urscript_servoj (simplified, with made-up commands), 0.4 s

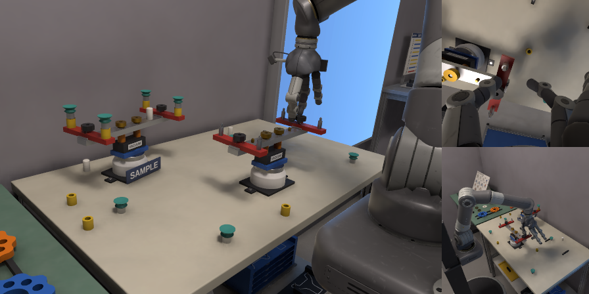R joints 77 20 54 102 -40 79 34, 483 -270 173, 0 0 -100, 28 -96 0, 48, tips 0 -38 177, 30 124 157, 0 33 178, -30 124 157. Torso joints 680. Base. Camera -73 634 428, 64 -68 -34, -71 -70 6
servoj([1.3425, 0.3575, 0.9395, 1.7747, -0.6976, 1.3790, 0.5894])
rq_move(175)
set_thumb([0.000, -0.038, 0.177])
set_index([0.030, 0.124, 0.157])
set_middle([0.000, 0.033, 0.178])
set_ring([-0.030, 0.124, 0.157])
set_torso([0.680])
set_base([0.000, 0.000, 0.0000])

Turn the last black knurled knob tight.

servoj([1.4003, 0.3590, 0.9495, 1.7749, -0.7063, 1.3798, 0.5410])
rq_move(188)
set_thumb([0.000, -0.030, 0.174])
set_index([0.030, 0.124, 0.158])
set_base([0.000, 0.000, -0.0011])
